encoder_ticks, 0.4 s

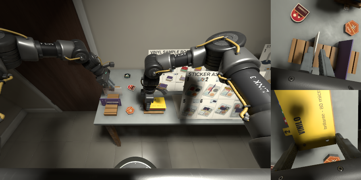R joints 95 9 -113 97 -67 3 -92, 493 -75 61, 0 1 -100, -100 0 0, 84. L joints 102 28 -122 88 -41 23 67, 588 150 116, 0 -42 -91, -100 0 0, 14. Torso joints 776. Base. Head 0 50. Camera 127 0 618, 64 0 -77, 0 -100 0
3134,2146,759,3155,1288,2078,1001,84,3209,2365,660,3052,1586,2307,2812,14,776,0,0,2048,2049,2617

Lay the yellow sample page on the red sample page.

3130,2147,756,3154,1292,2071,998,75,3201,2363,659,3048,1589,2303,2809,14,776,0,0,2048,2049,2617
